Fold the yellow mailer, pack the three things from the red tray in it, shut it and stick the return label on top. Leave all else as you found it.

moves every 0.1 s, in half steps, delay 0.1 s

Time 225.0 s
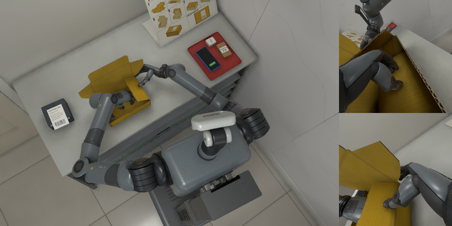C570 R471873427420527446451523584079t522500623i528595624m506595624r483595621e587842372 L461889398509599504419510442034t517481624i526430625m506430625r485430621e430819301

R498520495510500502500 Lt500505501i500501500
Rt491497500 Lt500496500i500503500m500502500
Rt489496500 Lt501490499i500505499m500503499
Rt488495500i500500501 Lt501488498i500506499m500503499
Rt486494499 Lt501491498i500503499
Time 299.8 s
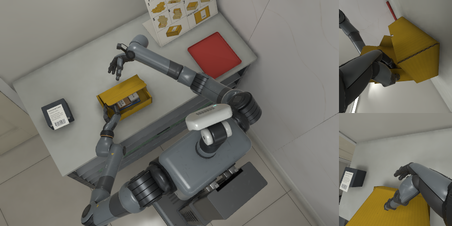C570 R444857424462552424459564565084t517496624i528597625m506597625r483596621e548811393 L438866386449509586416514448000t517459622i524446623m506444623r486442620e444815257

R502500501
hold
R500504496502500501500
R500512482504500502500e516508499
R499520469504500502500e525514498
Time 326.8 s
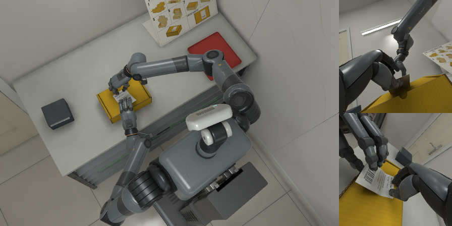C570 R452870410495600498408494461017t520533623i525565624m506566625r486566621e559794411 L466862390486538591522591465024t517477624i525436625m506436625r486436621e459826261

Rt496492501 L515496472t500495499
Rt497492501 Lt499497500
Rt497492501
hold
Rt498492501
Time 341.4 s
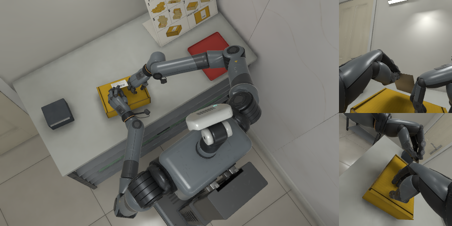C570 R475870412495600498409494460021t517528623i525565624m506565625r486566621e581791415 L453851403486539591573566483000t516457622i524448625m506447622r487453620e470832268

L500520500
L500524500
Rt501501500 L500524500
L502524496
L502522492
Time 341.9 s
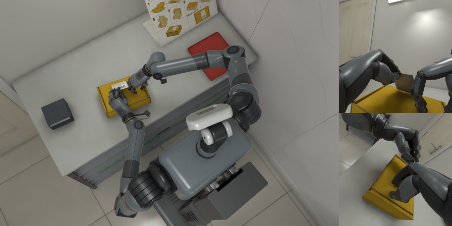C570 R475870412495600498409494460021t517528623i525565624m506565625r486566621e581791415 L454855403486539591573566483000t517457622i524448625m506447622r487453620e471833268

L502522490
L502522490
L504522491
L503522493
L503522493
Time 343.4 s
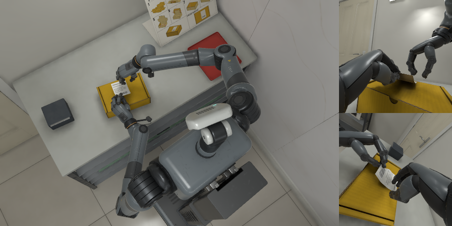C570 R459863420494600498403494475021t517528623i525565624m506565625r486566621e569790414 L455865399485539591573566483000t517457622i524448625m506447622r487453620e472833268

R467532485
R486538493
R496534498
R500522500
Li499511496m500505498
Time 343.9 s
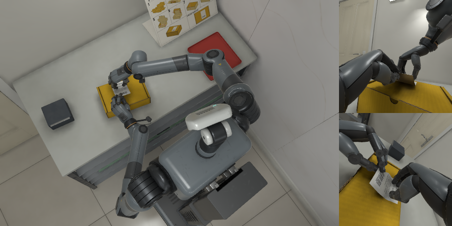C570 R450870417494600498403494476022t517527623i525565624m506565625r486566621e559794411 L455865399485539591573566483000t516457622i524448625m506447622r487453620e472833268

L498500499t503487495i499512495m500506497
Lt503484494i499513494r500501499
Rt500500501 L498500499t502487496i499510496m500505498
Lt501496499i500503499m500501499r500501500
Lt500501500i500499500m500499500r500499501
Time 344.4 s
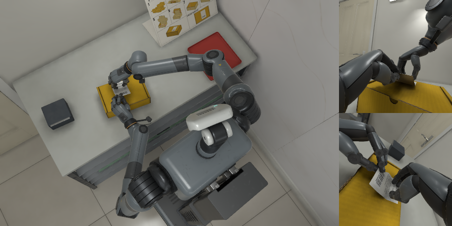C570 R451870417494600499403494476021t517528623i525565624m506565625r486566621e559794411 L455865399486539591573566483000t516457623i524448625m506448622r488454620e472833268

Lt500502500i500499500m500498500r500497501
Lt500502500i500498500m500498500r500497500
Lt501502500i500497500m500497500r500496500
Lt501506500i501493500m500494501r499493500
Lt501512500i501489500m500491501r499484501
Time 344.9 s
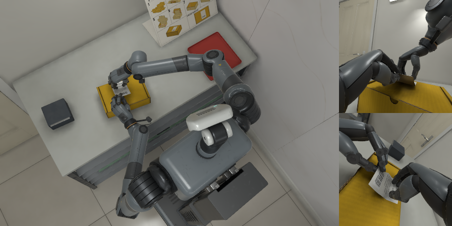C570 R450870417494600499403494476021t517528624i525565624m506565625r486566621e559794411 L455865399485539591573567483000t516460623i524446625m506445623r487451620e472833268

Lt501513500i501491500m500493501r499487501
Lt501511500m500495501r499491500
Rm500501500 Lt500509500
hold
Lt499506501r500499500
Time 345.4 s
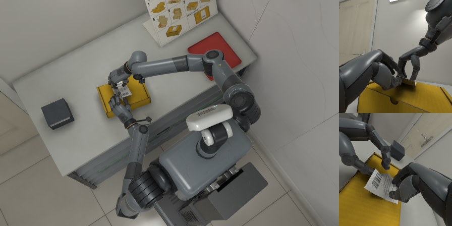C570 R450870416494600499403494476021t516527624i525565624m506565624r486566621e559794411 L455865399485539591573567483020t518472623i525435625m506436624r486436621e472833268

Rt501501500 L502504496t499503501
L502500490t500496501e494496493
L503500488t500494500
L503500488
Rt500501499
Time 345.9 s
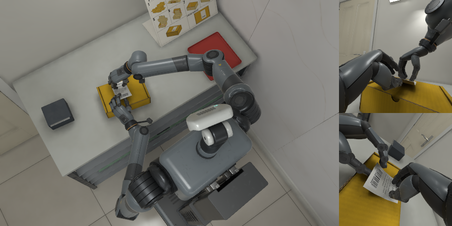C570 R450870417494600499403494476021t517528624i525565624m506566624r486566621e559794411 L456865397485539591573567483022t517474624i525435625m506436624r486435621e471833266

hold
R501514498 L497500501
hold
hold
L499502497
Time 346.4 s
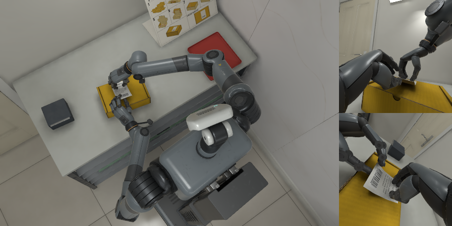C570 R451870417494600499403494476021t517528623i525565624m506566624r486566621e559794411 L457865396485539591573567483020t517472623i525435625m506436624r486435621e471832265

Rt500501501 L502504492
L503504488
L502504490
L500504496
hold
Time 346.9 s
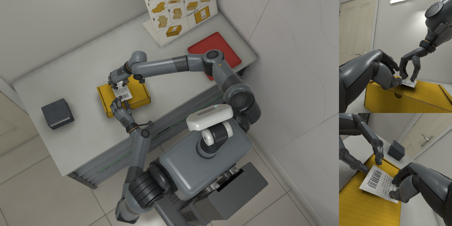C570 R451870417494600499403494476021t517528624i525565624m506566624r486566621e559794411 L457865393485539591573567483020t517472623i525435625m506436624r486435621e472832263

hold
hold
hold
L496502503
hold
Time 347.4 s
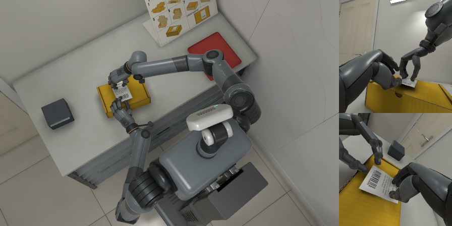C570 R450870417494600499403494476021t517528624i525565624m506566624r486566621e559794411 L457865393485539591573567483020t517472623i525435625m506436624r486435621e472832263

hold
hold
L509496467
R502510501t501498500i500503500m500503500r500503500 L513490433
R501490498t500497500 L495478420
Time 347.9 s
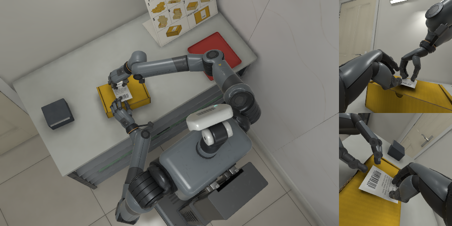C570 R450870417494600499403494476022t517528624i525565624m506566624r486566621e559794411 L458865391485539591573566483020t517472623i525435625m506436624r486435621e472832260

R500470496 L470468427501502503500t500503500i500497500m500496500r500496500
R505468485t500495500i500504500m500504500r500504500 L454468439500508509500t500508500i501491500m500490500r499491500e456456438
R514482471 L447470449497514516500t500511500i501489500m500488500r499489500e441448451
R518494462 L447476462493518523500
R515498463 L451484473494522528500
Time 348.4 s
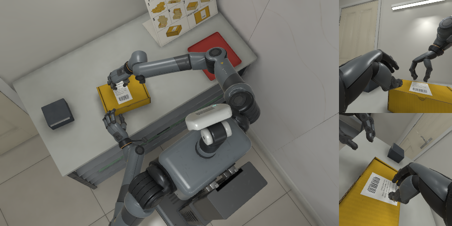C570 R452865413494600499403494476031t517523624i526570624m506571624r485571621e563792413 L450858372488540591568570478034t517478624i526428625m506427624r485427621e465821242

R510516478 L453492478494524528500
R503530493 L455494479494522528500
R500534500 L457492480494522528500
R500528500 L457492480494524528500
R500516500 L457492480494524528500
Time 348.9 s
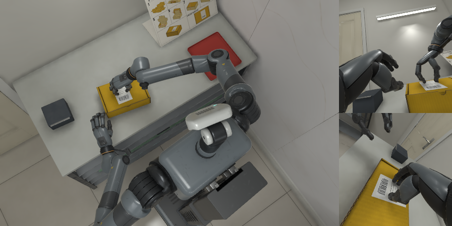C570 R454869408494600498403494476033t517522624i526571624m506572624r485572621e565795411 L438855366496544590541583462043t517483623i526424625m506423624r485423621e450808238

R503512499 L460494481494520526500
R501512498 L472496489497512516500
R500508500t500503500i500498500m500497500r500497500 L488500497497504505500
R500488500t500504500i500499500m500499500
R502468496t500507499i500498500e507480512 L501500503
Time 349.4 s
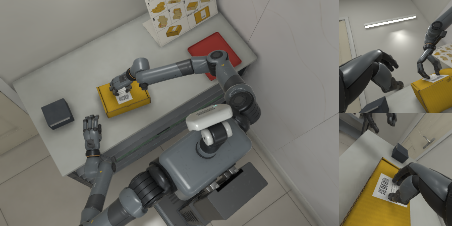C570 R454870408494600499403494476033t517521624i526571624m506571624r485572621e564795411 L430853362501547588520586454043t517483623i526424625m506423624r485423621e441799239

R506466483t500504499i500499500e515482511
R514482469t500499500i500501500m500501500r500502500
R519492458t500495500i500502500r500503500
R516496461t500495501
R511514476
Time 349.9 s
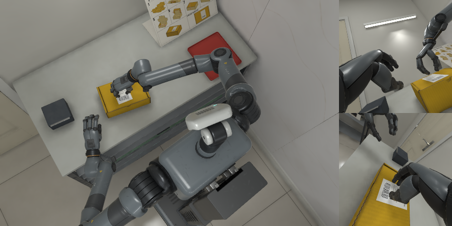C570 R456864402494600499403494476029t517525623i526570624m506571625r485571621e569793413 L431853362501547588520586453043t517483623i526424625m506423624r485423621e441799239

R503532493
R501536498
R500528500
R500516500
hold
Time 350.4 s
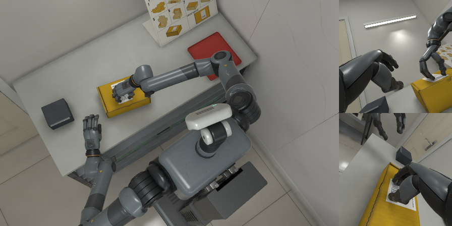C570 R457870399494600498403494476034t517521624i526571624m506571625r485572621e569797411 L430853362501547588520586453043t517483623i526424625m506423624r485423621e441799239

hold
hold
hold
hold
hold
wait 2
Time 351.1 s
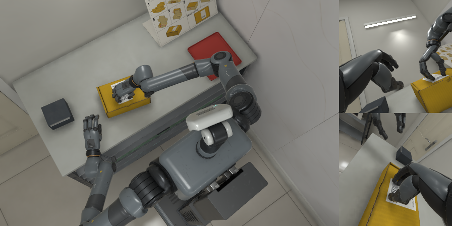C570 R457870399494600499403494476033t517522624i526571624m506571625r485572621e569797411 L431853362501547588520586454043t517483623i526424625m506423624r485423621e441799239

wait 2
R500486500t501500500
R497466505
R485464537
R474482565
R469490580t499500500 L502500501
R469496576
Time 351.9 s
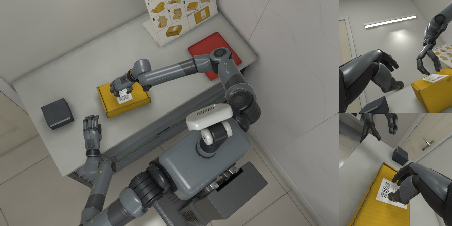C570 R455865406494600499403494476033t517522624i526571624m506571625r485572621e566793413 L431853362501547588520586453043t517483623i526424625m506423624r485423621e441799239

R480512548
R494530517
R502536501
R503528499
R500516500
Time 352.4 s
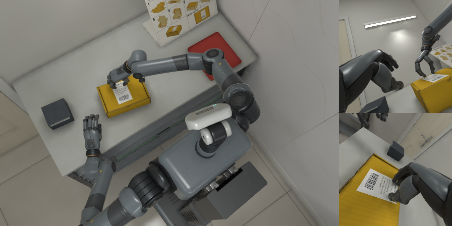C570 R450869417494600498403494476033t517522624i526571624m506571625r485572621e559793411 L431854362501547588520586453043t517483623i526424625m506423624r485423621e441799239

hold
R500514500
hold
hold
hold
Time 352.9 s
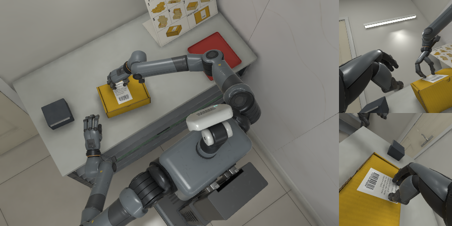C570 R450870417494600499403494476034t517521623i526571624m506571625r485572621e559794411 L431853362501547588520586454043t517483623i526424625m506423624r485423621e441799239

R503488499t500501500
R507464499t500497500i500504500m500504500r500503500
R525446503t500491500i501509500m500509500r499509500e541468526
R555446501 L501498498
R581454502 L503498499
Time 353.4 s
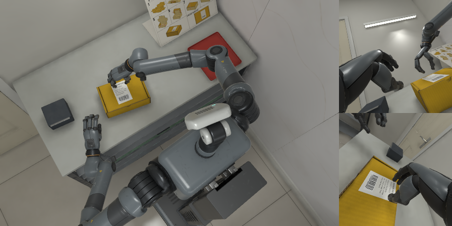C570 R454862417494600499403494476044t517517624i526577624m506577625r485577621e563790413 L430854362501547588520586453043t517483623i526424625m506423624r485423621e441799239

R592464501m500502500
R594470502
R593470504
R594470502
R593470499
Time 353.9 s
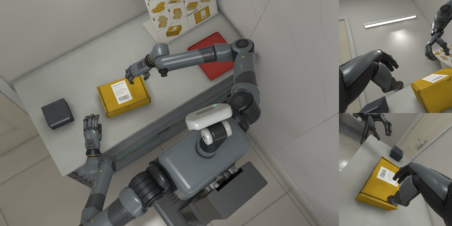C570 R478853418494600499403494476051t516513623i527580624m506581625r484581621e587782417 L431854362501547588520586453043t517483623i526424625m506423624r485423621e441799239

R593470499 L501498498
R588470501
R555482501
R520494500
R499500502
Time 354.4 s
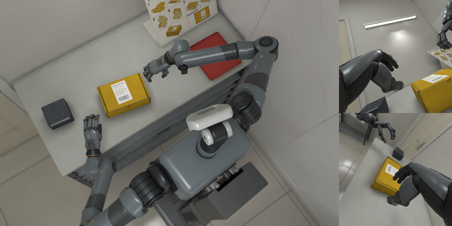C570 R498846418493600499403493476051t516513623i527580624m506581625r484581621e607772414 L431853362501547588520586454043t517483623i526424625m506423624r485423621e441799239

hold
hold
hold
hold
hold
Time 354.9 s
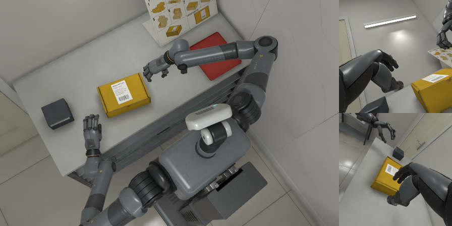C570 R498846418494600499403494476051t516513623i527580624m506581625r484581621e607771414 L431853362501547588520586453043t517483623i526424625m506423624r485423621e441799239

R500500500
hold
hold
hold
hold
hold
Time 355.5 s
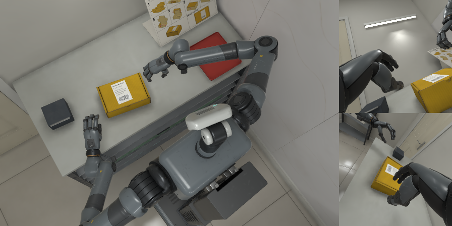C570 R498846418494600499403494476051t516513623i527580624m506581625r484581621e607771414 L431853362501547588520586453043t517483623i526424625m506423624r485423621e441799239

hold
hold
hold
hold
hold
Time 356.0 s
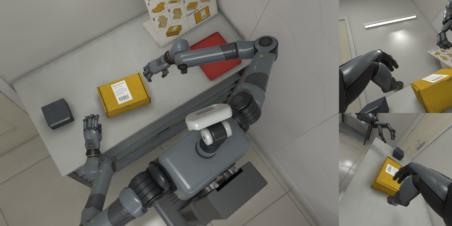C570 R498846418494600499403494476051t516513623i527580624m506581625r484581621e607771414 L431853362501547588520586453043t517483623i526424625m506423624r485423621e441799239

done
